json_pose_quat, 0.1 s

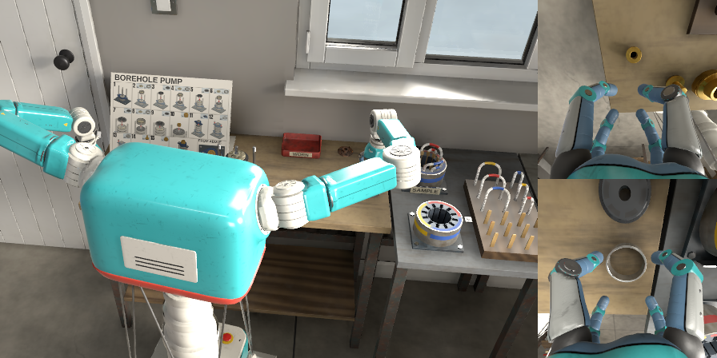R 528 -456 73, 1 1 -100, -58 -82 -1, 86, tips 0 -50 123, 49 0 123, 0 49 123, -49 0 123. L 287 418 60, -1 0 -100, 79 -62 0, 42, tips 0 28 123, 27 0 123, 0 -28 123, -27 0 123. Camera -933 -469 1247, 74 18 -65, 25 -97 2
{"right": {"position": [0.528, -0.456, 0.073], "rotation": [0.006, -0.953, 0.303, -0.004], "gripper": 0.086, "thumb": [0.000, -0.050, 0.123], "index": [0.049, 0.000, 0.123], "middle": [0.000, 0.049, 0.123], "ring": [-0.049, 0.000, 0.123]}, "left": {"position": [0.287, 0.418, 0.060], "rotation": [0.001, -0.899, -0.437, 0.004], "gripper": 0.042, "thumb": [0.000, 0.028, 0.123], "index": [0.027, 0.000, 0.123], "middle": [0.000, -0.028, 0.123], "ring": [-0.027, 0.000, 0.123]}}

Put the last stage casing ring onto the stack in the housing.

{"right": {"position": [0.528, -0.455, 0.067], "thumb": [0.000, -0.049, 0.123], "middle": [0.000, 0.050, 0.123], "ring": [-0.050, 0.000, 0.123]}, "left": {"thumb": [0.000, 0.028, 0.122], "index": [0.028, 0.000, 0.123], "ring": [-0.028, 0.000, 0.123]}}
